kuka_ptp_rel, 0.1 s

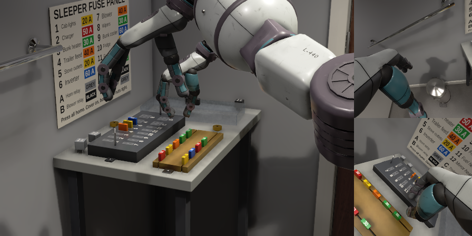R joints 13 28 11 107 27 -78 4, 612 -464 909, 1 0 -100, 99 -10 1, 23, tips 22 36 154, 34 79 155, 9 80 154. L joints 68 28 -61 109 34 -95 62, 681 4 1100, 0 0 -100, -100 0 0, 119, tips 21 13 152, 30 -130 154, 6 -130 154. Torso joints 569. Base. Camera 625 1117 1408, 0 -95 -31, -100 1 -1

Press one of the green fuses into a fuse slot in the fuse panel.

R: PTP_REL {A1 -0.85, A2 -1.24, A3 0.42, A4 1.18, A5 -3.25, A6 -0.86, A7 3.28}
R: GRIP(23.0)
